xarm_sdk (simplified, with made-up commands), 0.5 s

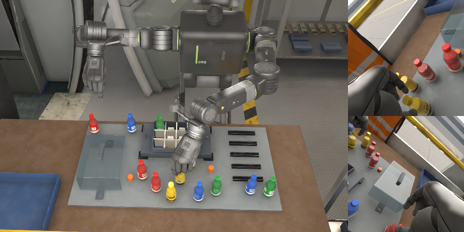R 400 -428 214, 6 0 -100, 100 0 6, 20, tips 15 23 125, 15 71 125, 6 44 75, -10 40 66, -22 39 60. L 656 -131 106, 4 -3 -100, -86 50 -5, 19, tips 15 -23 124, 15 -71 126, 7 -43 74, -10 -40 66, -22 -39 60. Base. Camera 1336 -132 1087, -69 -2 -73, -3 100 0
right.set_servo_cartesian([399.9, -428.2, 213.9, 176.8, -0.1, 90.1])
right.set_gripper_position(176)
right.move_thumb(14.6, 22.6, 124.7)
right.move_index(15.2, 71.4, 125.4)
right.move_middle(6.3, 43.6, 74.5)
right.move_ring(-10.1, 39.9, 66.2)
right.move_little(-21.6, 39.4, 59.7)
left.set_servo_cartesian([655.8, -131.3, 105.6, -177.1, -0.2, -120.2])
left.set_gripper_position(169)
left.move_thumb(15.2, -23.0, 124.4)
left.move_index(14.7, -71.0, 125.8)
left.move_middle(6.6, -43.4, 74.1)
left.move_ring(-9.8, -40.2, 65.9)
left.move_little(-21.6, -38.6, 59.8)
base.move(0.0, 0.0, 0.0)

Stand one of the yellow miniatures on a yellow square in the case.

right.set_gripper_position(175)
right.move_thumb(14.8, 22.5, 124.7)
right.move_index(15.1, 71.7, 125.4)
right.move_middle(6.3, 43.6, 74.6)
right.move_little(-21.4, 39.4, 59.8)
left.set_servo_cartesian([655.8, -131.4, 105.6, -177.1, -0.2, -120.2])
left.set_gripper_position(41)
left.move_thumb(15.3, -31.7, 124.4)
left.move_index(16.0, -57.4, 125.9)
left.move_middle(6.6, -43.5, 74.3)
left.move_ring(-9.9, -40.4, 65.5)
left.move_little(-21.4, -38.6, 60.0)
base.move(0.1, 0.1, 0.0)
